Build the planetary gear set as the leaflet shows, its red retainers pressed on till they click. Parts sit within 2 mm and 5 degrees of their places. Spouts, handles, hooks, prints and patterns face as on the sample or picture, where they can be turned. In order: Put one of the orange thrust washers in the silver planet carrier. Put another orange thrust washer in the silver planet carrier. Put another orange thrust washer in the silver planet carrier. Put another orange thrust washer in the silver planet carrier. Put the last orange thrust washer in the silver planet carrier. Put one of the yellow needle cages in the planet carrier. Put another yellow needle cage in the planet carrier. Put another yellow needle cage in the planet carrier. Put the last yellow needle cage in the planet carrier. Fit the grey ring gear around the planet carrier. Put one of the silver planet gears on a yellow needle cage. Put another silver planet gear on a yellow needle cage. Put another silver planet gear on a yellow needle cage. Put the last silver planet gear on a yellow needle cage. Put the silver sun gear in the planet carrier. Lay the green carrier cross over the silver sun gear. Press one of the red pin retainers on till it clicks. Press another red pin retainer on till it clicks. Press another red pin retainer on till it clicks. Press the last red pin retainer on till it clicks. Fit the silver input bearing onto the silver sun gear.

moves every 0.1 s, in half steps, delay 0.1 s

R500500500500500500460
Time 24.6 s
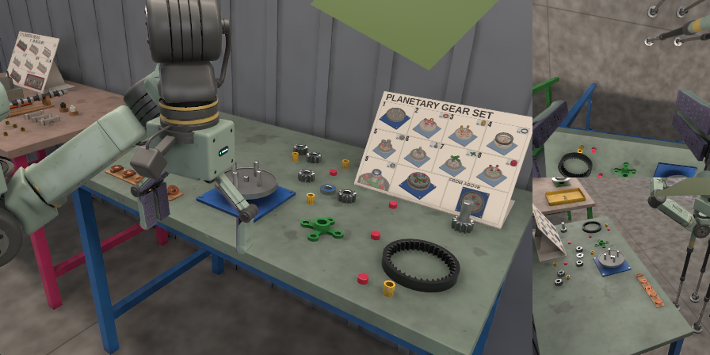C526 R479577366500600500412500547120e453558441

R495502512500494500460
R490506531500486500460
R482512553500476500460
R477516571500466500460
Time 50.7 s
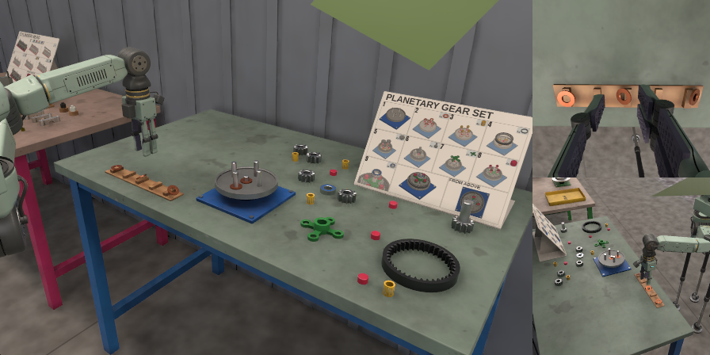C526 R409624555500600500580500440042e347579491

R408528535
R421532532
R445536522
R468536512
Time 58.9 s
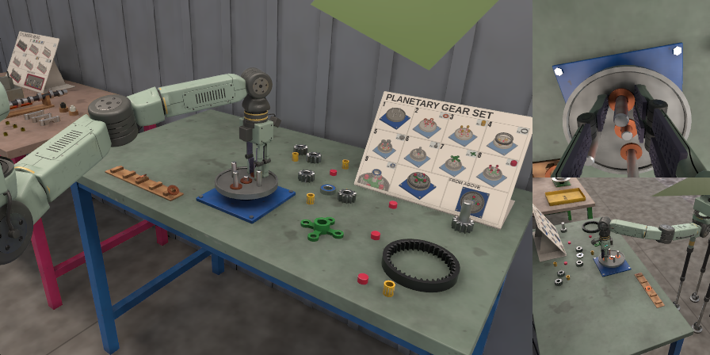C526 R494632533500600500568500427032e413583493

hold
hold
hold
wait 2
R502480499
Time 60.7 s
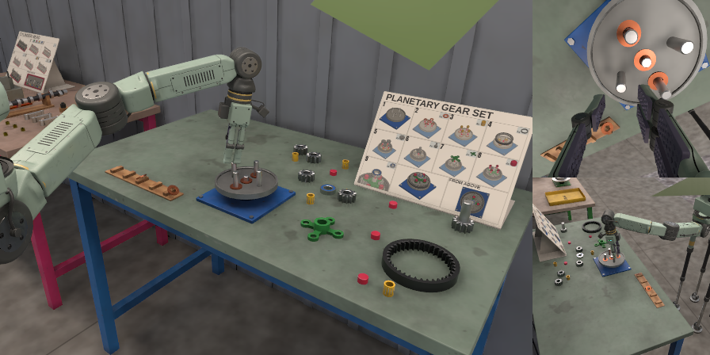C526 R475619530481598495526500403041e408576493

R448516495498534515500e464484505
R448516495498534515500
R449516494499534514500
R449516494499536514500
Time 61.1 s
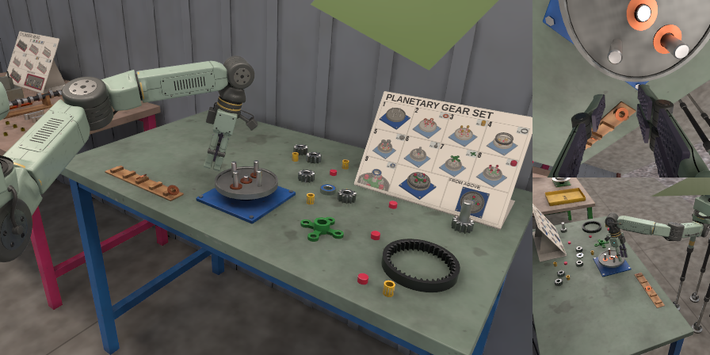C526 R464623529470595500501500400041e400574494

R449516494500534516500
R452518494502534514500
R452518494503534513500
R451520495505536514500
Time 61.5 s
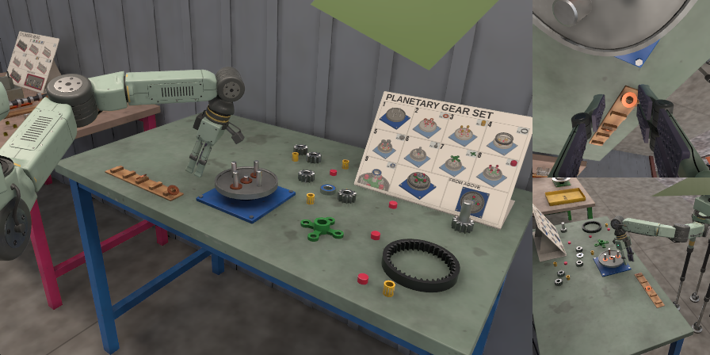C526 R453627527462592511475501403041e391573495

R452520494505534514500
R454524496505534514500
R459528496505532512500
R469534498505528509500
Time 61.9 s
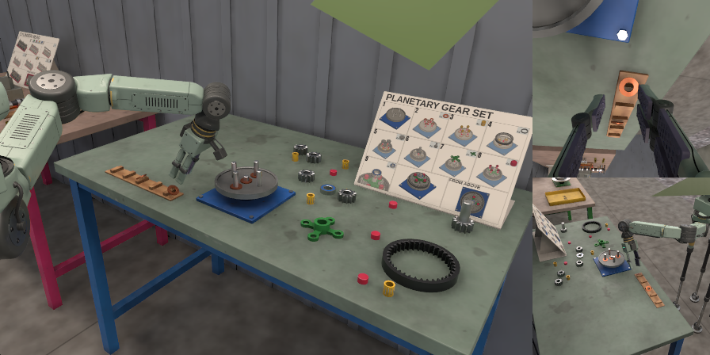C526 R443631526457587525451501413041e382571495

R480534499504520507500
R492524499501510504500
R497512500
hold
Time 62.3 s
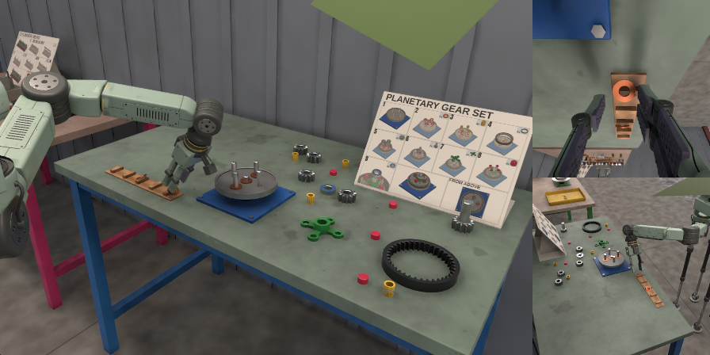C526 R439637526457584532440500420041e377572495

R500500500
hold
hold
R497502497501500502500
R492506494503502503500
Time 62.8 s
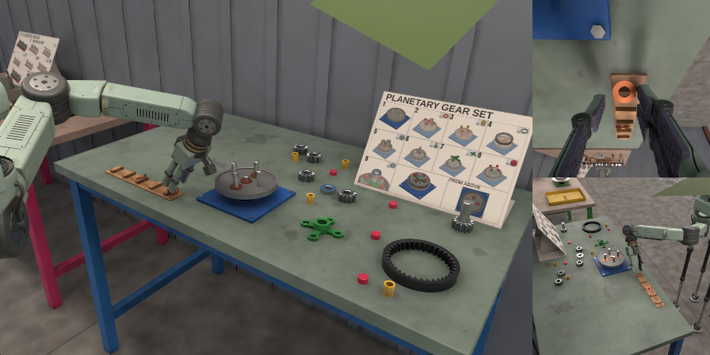C526 R439638526457584532440500420041e377572495

R489514499504502505500
R488518505
R492516507
R494512505
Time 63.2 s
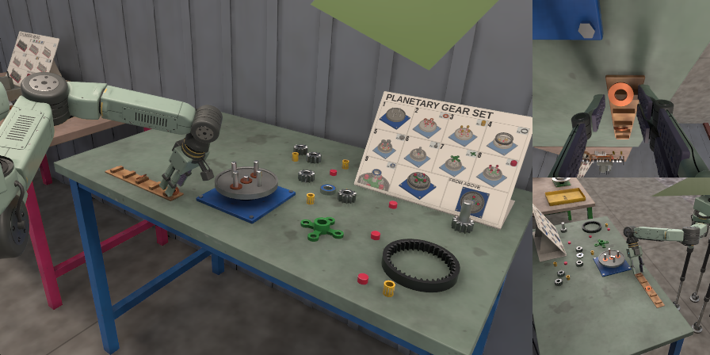C526 R437640526455583534440500420041e377572495

R495506504
hold
hold
R500500500500500500484
hold
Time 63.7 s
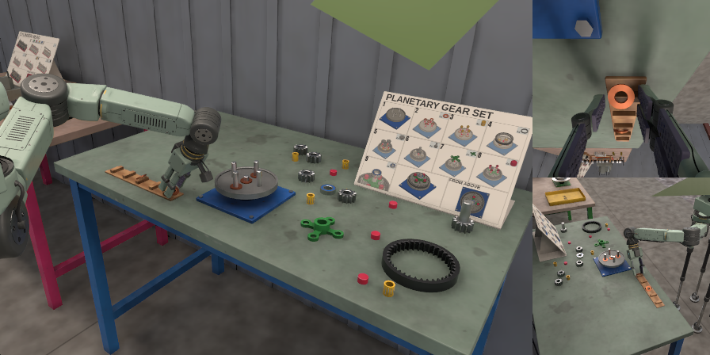C526 R437642527455583534440500420041e376573496

hold
hold
R500500500
hold
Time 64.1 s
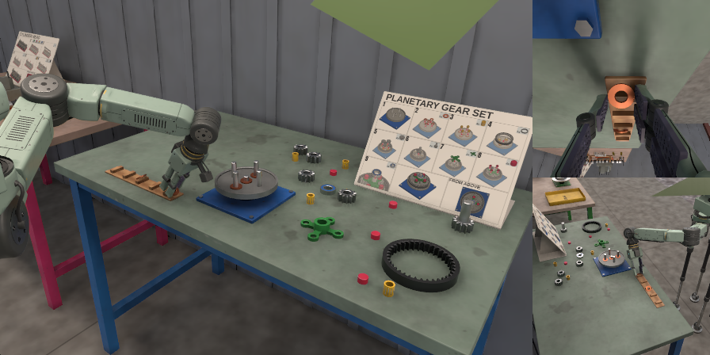C526 R437642527455583534440500420033e376573496

hold
hold
R500482500
R504464499497498497500
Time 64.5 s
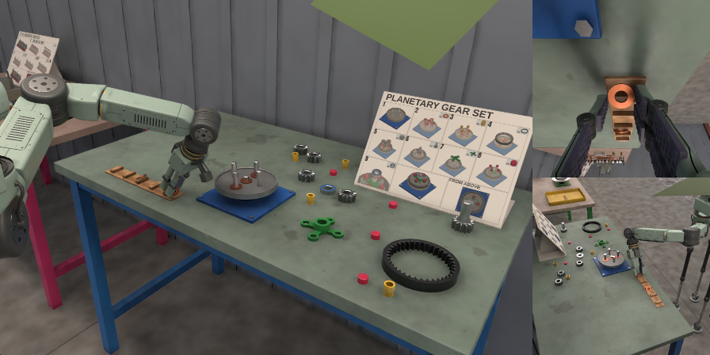C526 R437641527455583534440500420032e376573496

R526448496494496490500
R549444492488494484500
R571446490486494481500
R586452488484492479500
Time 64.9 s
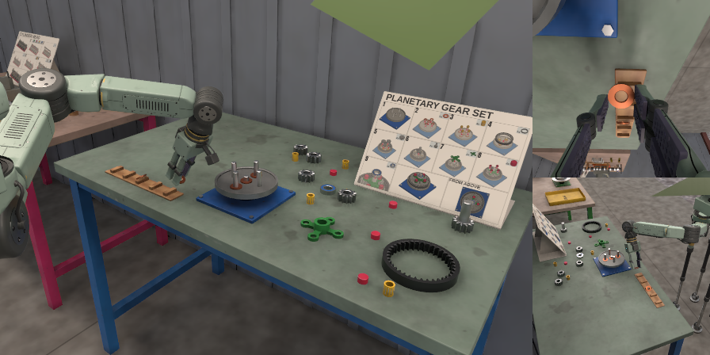C526 R443630525462588527442500418032e377570495

R592462486487492479500
R596466485486492478500
R596468485487494477500
R596470488487494477500
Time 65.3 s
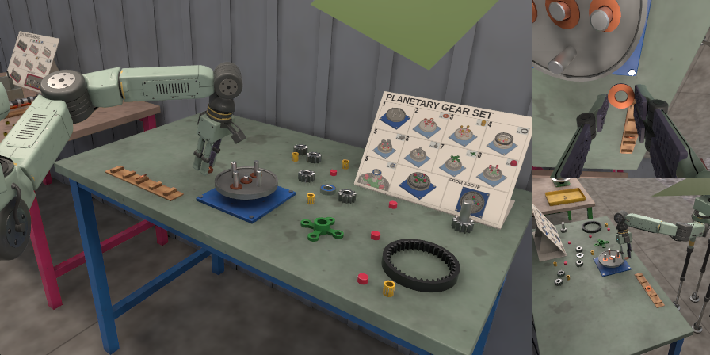C526 R463622523475596515447500415032e389570495

R596470488487492477500
R597472486487492477500
R594478486489494475500
R583490488490494480500
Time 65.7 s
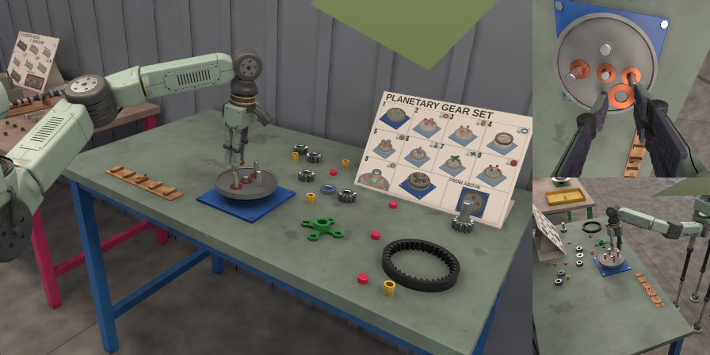C526 R484616520490599505452500412032e403572493

R559508491492496485500
R533524495498498491500
R513522499
R503514500
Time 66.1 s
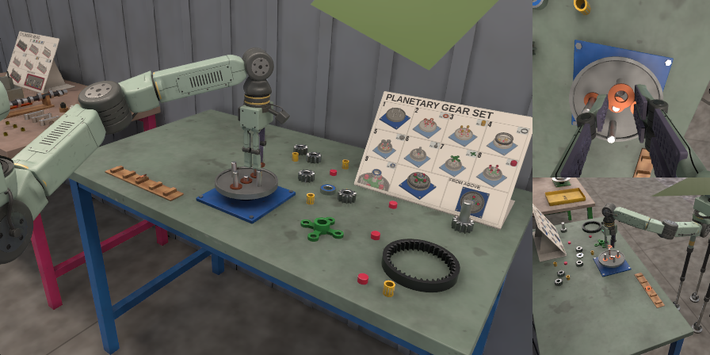C526 R495618518499600500454500411032e410575492

R498506501
R498504501
hold
hold
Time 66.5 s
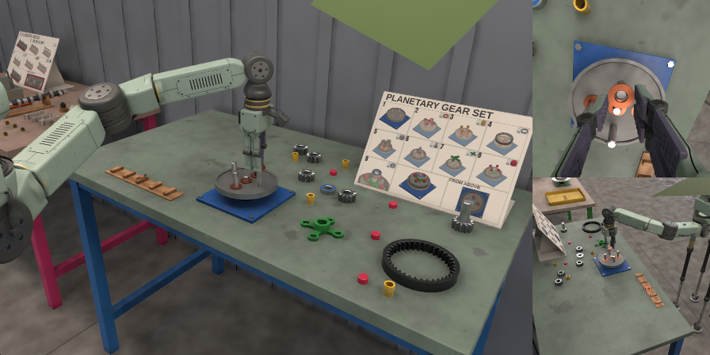C526 R495619518500600501454500411032e410576492

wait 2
R500504500
R498508501
R498510501
R500510500
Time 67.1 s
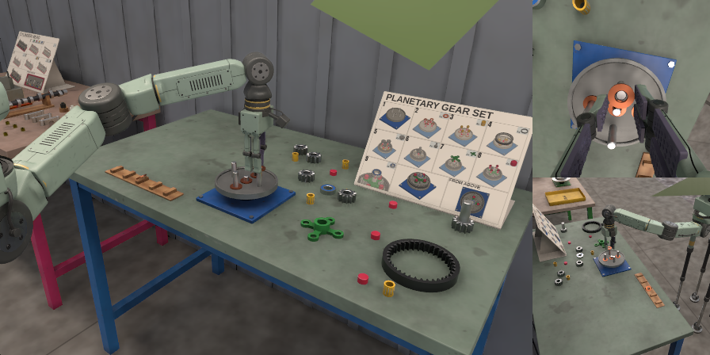C526 R495620518500600501454500411032e410577492

R500512500
R500512500
R500512500
R500512500
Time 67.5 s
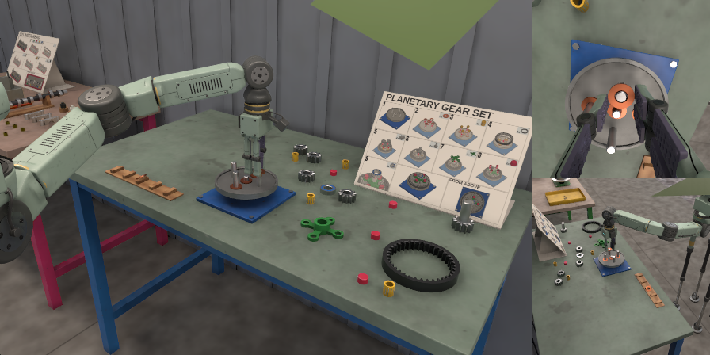C526 R494623518500600501454500411032e410578493

R500512500
R500512500
R500512500
R500512500
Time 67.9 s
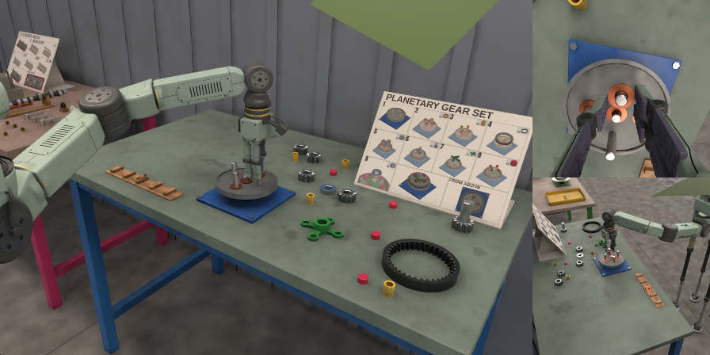C526 R495625518500600500454500411032e409579493

R500510500
R500510500
R500512500
R500512500
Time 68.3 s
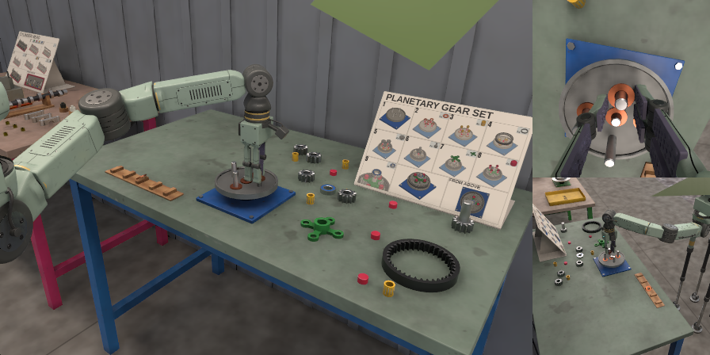C526 R494628518500600501454500411032e409580494

R500512500
R500512500
R500512500
R500512500
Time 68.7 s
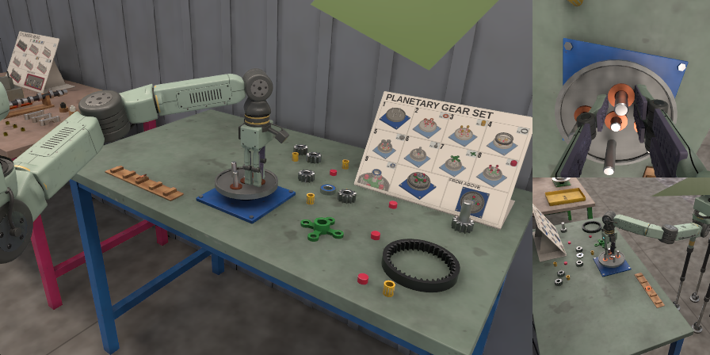C526 R495630518500600501454500411032e408581494

R500512500
R500508500
hold
hold
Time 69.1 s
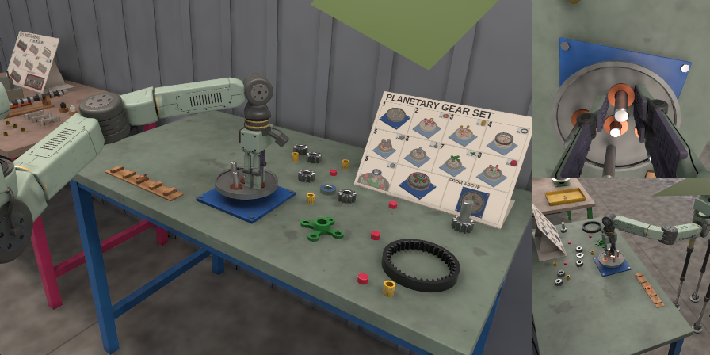C526 R495632518500600500454500411032e408582494

R500502500500500500510
R500502500500500500509
hold
hold
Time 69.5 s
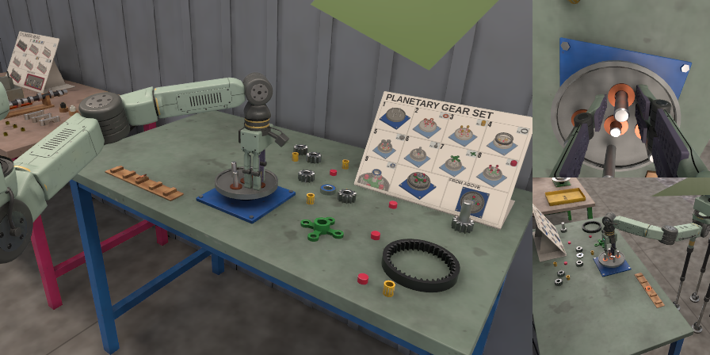C526 R495632518500600500454500411040e408583494

hold
hold
R500480500
R499456498
R493428501500500497500
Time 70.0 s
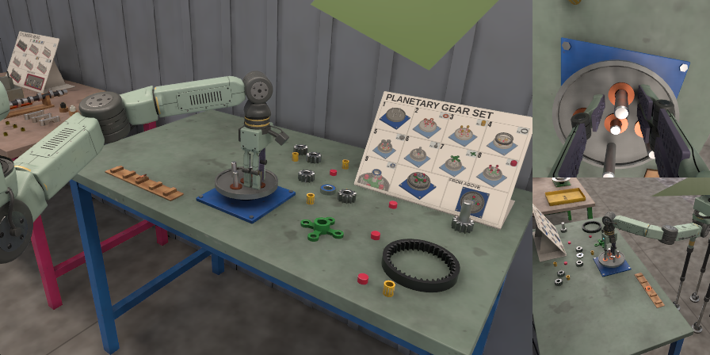C526 R495630518500600500454500411041e408582494

R481420506498502494500
R449438521494504490500
R416472531491504487500
R397498540490504482500
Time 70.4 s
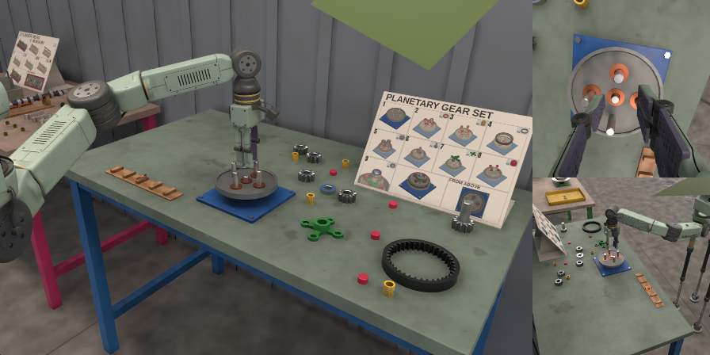C526 R487616521505600498452500412041e404576494

R396512539490506482500
R397518537488508484500
R397520537490506485500
R397520537490506485500
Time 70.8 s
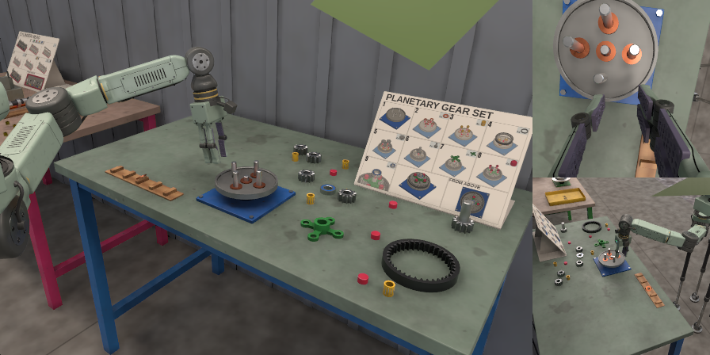C526 R465618529518598490449501414041e378581498

R399520536490506485500
R400520538490506485500
R397520537488506484500
R397520537488506484500
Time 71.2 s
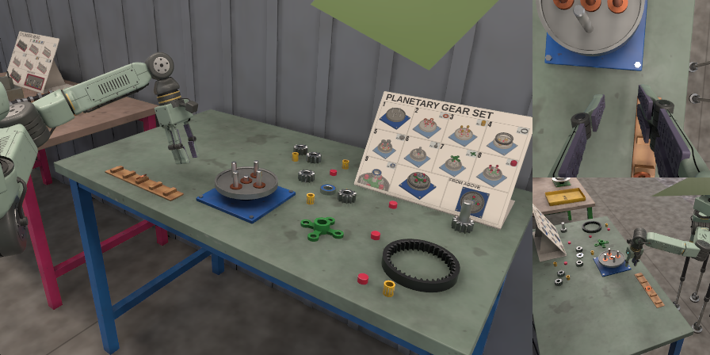C526 R444623537528594482445501416041e358589497

R397520537488506486500
R399520536488506486500
R403522535490506485500
R403528535490506485500
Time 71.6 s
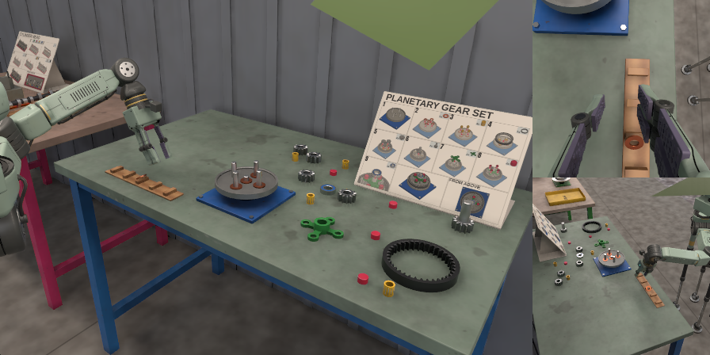C526 R422627545538588473442500419041e346598494

R414534530489506488500e479512492
R439538522492504491500e486508493
R468536512496502495500e493510498
R488528505
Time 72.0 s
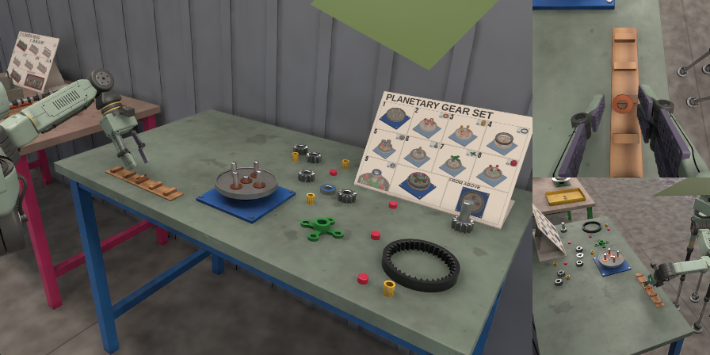C526 R406634550545583466439501421041e340602492

R497512503
hold
R500500500500500500500
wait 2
R505506496
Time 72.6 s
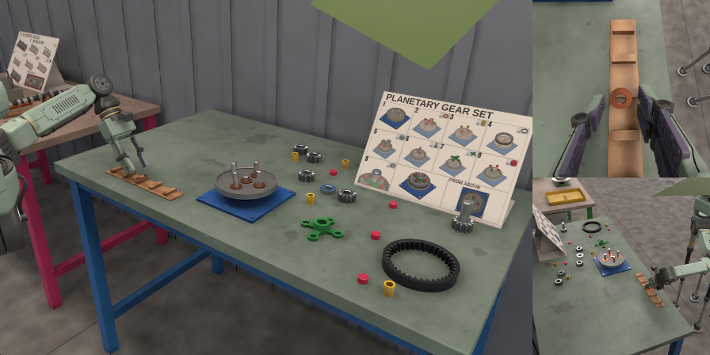C526 R405637551545582465438500421041e340603491

R508514493501498502500
R510520494503496503500
R510520494
R508516493
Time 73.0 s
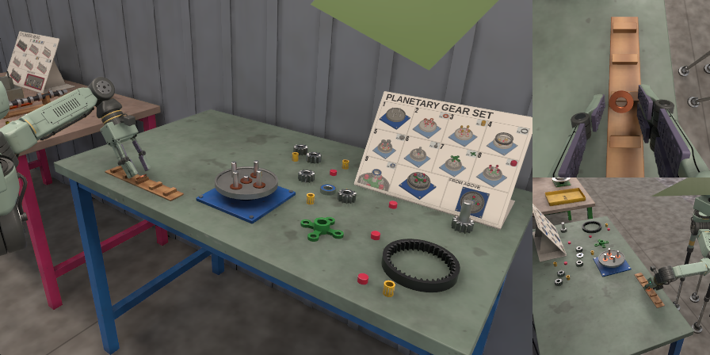C526 R407640549544583467440500420041e339605491

R506512495
hold
hold
R502502499500500500484
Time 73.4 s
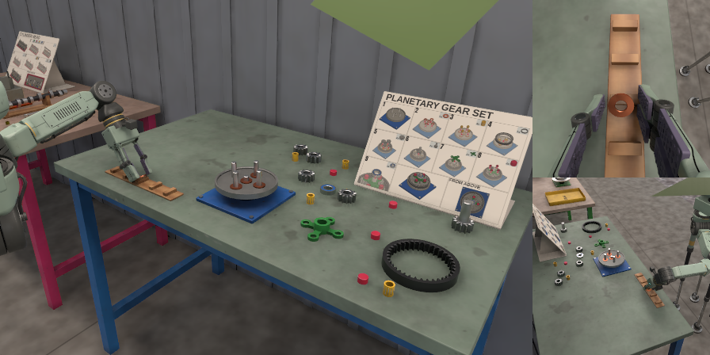C526 R408642549544583467440500420041e338606490

hold
hold
hold
hold
